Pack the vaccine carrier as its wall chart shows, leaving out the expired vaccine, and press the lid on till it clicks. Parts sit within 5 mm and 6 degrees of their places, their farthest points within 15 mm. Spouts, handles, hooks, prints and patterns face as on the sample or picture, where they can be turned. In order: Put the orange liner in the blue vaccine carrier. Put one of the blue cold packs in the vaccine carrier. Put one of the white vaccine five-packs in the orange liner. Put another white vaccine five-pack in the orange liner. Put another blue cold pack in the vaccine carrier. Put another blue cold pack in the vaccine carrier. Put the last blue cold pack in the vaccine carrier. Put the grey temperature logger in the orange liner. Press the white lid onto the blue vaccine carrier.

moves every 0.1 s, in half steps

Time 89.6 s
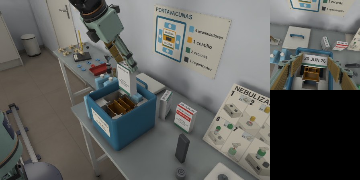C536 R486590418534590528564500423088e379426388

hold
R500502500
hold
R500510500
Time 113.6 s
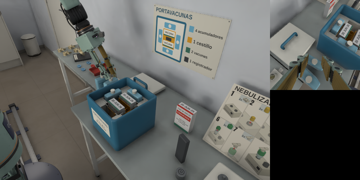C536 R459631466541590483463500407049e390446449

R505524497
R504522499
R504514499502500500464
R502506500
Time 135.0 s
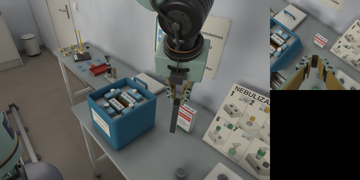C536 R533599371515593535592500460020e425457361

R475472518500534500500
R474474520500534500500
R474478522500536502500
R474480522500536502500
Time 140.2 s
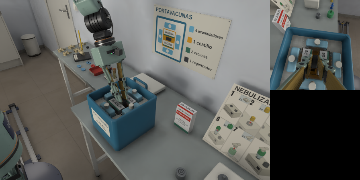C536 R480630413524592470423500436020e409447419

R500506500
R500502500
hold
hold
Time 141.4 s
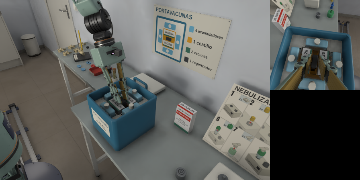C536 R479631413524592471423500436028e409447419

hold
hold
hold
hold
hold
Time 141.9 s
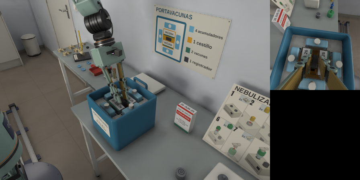C536 R479631413524592471423500436028e409447419

hold
hold
R502486500
R502466502
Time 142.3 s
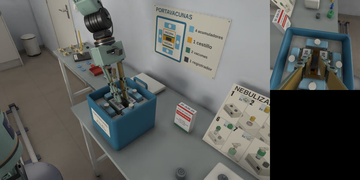C536 R480629413524592470423500436028e408447419

R503440517
R507430540
R512444571
R520468595498500500513
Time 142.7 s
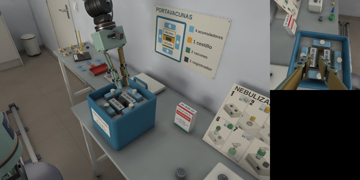C536 R482616424525592471423500436028e399441420

R524490608
R523502612498500500500
R525512610498498498500
R524518608
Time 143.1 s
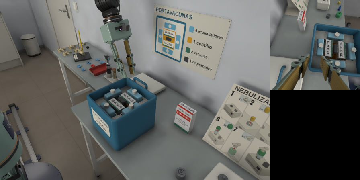C536 R487617448525592468423499436041e401447434

R524524606501498496500
R524528606
R524536604501498496500
R525540600
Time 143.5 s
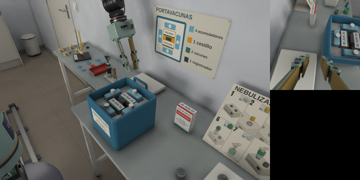C536 R492623471526591467423499436041e406457449

R527550598501498496500
R526556592
R526568584501498496500
R526576574
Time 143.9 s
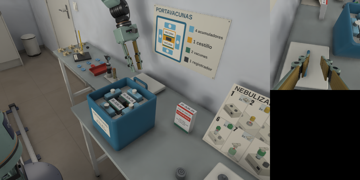C536 R497636490526590465423498436041e412472465

R525580553
R519576530503498496500
R512558510
R508536501
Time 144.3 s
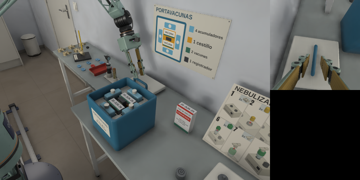C536 R501651497527590465423499436041e418486473

R505514497
hold
hold
R500500500
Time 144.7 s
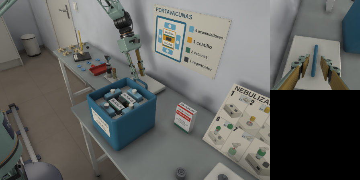C536 R501651496528590466423500436041e419487473

R500502500
R500510498
R503518496
R505532495
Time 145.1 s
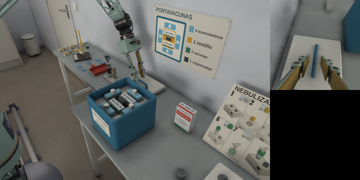C536 R502654496528590467423500436041e419488474

R505540493
R505540493
R505534493
R503524494
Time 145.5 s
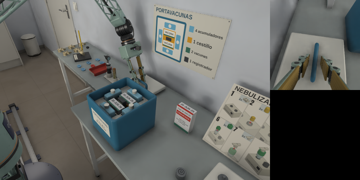C536 R503663494528590466423500436041e423494475

R503516496500500498460
R502506498
R500504500
R500502500
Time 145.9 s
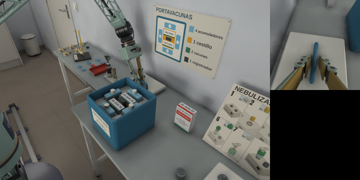C536 R503664494528590466423500436028e424495475

hold
hold
hold
hold
R500484500
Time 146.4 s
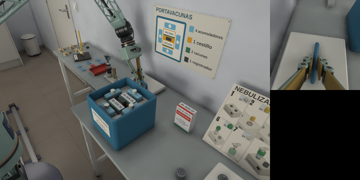C536 R503664494529590466423500436014e424495475

R500462500
R500430500
R500404500
R498392500500500502500
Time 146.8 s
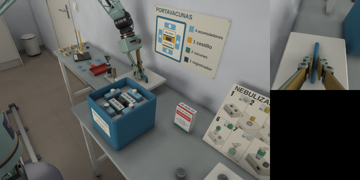C536 R503648494529590467424501435014e419486472

R498388500
R500388500
R500386498
R499388494
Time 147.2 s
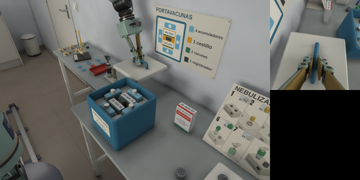C536 R503623494528590467424500435014e411472464

R497394483
R488414453
R479436423
R472456404
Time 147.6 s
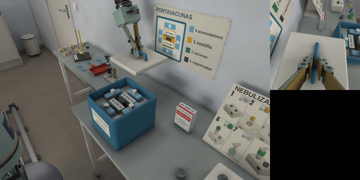C536 R499607481529590468424502435014e403458454

R467468397
R468480395
R470486395
R470490395
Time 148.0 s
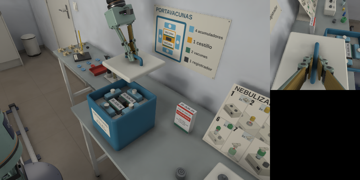C536 R492603458530590468424502435014e397446439

R468494393
R468498393
R470500395
R468504395
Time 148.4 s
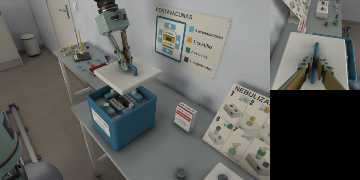C536 R486603435530590468424502435014e392439426

R470506395
R472510406
R477514421
R483516446
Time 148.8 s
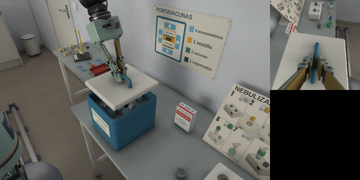C536 R480606416529590468424502435014e390435416

R491514470
R496508489
R500502498
hold
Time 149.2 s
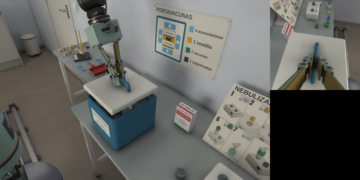C536 R479607413528590467424500436014e391435415

hold
R500508500
R500518500
R502528500500500498500
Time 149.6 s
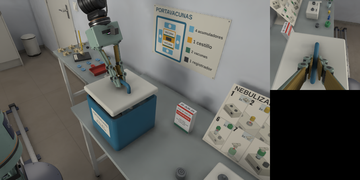C536 R479610413528590467423500436014e393436416

R500530500
R498526502
R498520502
R500518500
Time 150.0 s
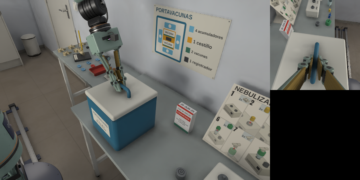C536 R479616413529590466423501436014e397439418

R500520500
R500528500
R500534500
R500534498
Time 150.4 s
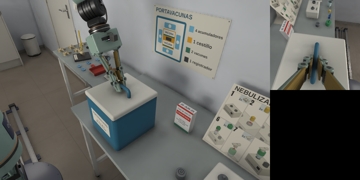C536 R479616413531589466423502436014e398440419

hold
hold
R500522498503500505500
R500512498
R500502500
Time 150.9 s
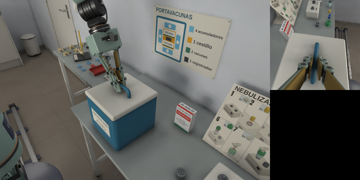C536 R479616413530589466423501436014e398440419

R500492500
hold
hold
R500492500500500500540
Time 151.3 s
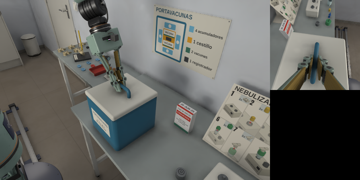C536 R479616413529590467423501436014e397439418

R500492500500500500540
R500492500500500500540
R500496500500500500540
R500502500500500500528
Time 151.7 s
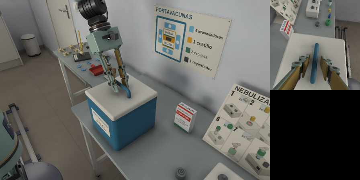C536 R479615413529590467423501436040e397439417

hold
hold
hold
R500498500
R500488500
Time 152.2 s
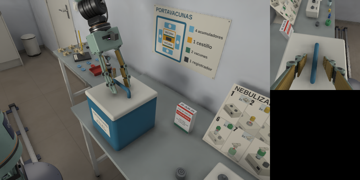C536 R479615413529590467423501436060e397439417

R498472502500500500539
R492448509
R485428518
R477418526
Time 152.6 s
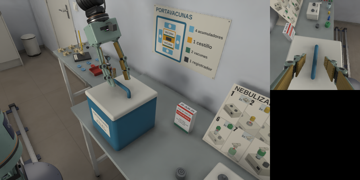C536 R477604415529590467423501436075e388434415

R472420532
R474430532
R477442528
R485460518
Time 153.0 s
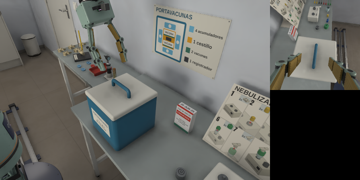C536 R472588422530590467424502435099e374427413

R492476511
R497490504
hold
hold
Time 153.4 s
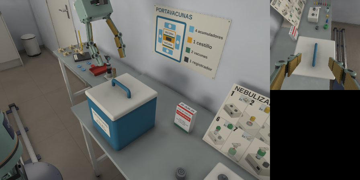C536 R471585423529590467423501436099e372426413

hold
hold
hold
hold
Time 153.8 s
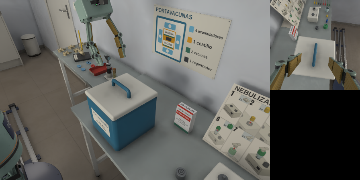C536 R471585423529590467423501436099e372426413

hold
hold
hold
hold
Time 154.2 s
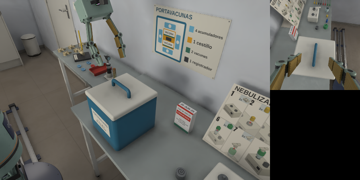C536 R471585423529590467423501436099e372426413

done
